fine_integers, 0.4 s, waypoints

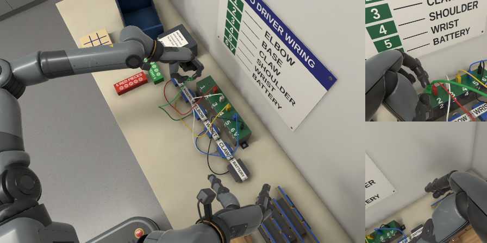R 523 -3 325, 35 65 -68, 74 -64 -23, 96, tips 17 -13 122, 29 106 123, 6 107 125, -18 107 121. L 608 372 163, 13 -47 -87, -98 6 -18, 1, tips 16 -34 107, 25 -57 109, 6 -45 62, -14 -43 56. Camera 399 -62 949, 13 37 -92, 88 -47 -6
52342,-327,32514,-23070,-9189,-8393,9600,1683,-1269,12194,2906,10596,12350,560,10699,12462,-1797,10678,12109,60759,37248,16314,18939,-21110,6667,71,1559,-3424,10686,2488,-5747,10916,560,-4543,6217,-1359,-4303,5570

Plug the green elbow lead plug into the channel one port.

52366,-338,32501,-23063,-9183,-8387,9600,1682,-1267,12195,2905,10594,12351,560,10697,12462,-1797,10676,12109,66025,38288,13373,20211,-15511,6687,55,2059,-5324,9686,2388,-3947,9616,560,-4549,6282,-1366,-4286,5583
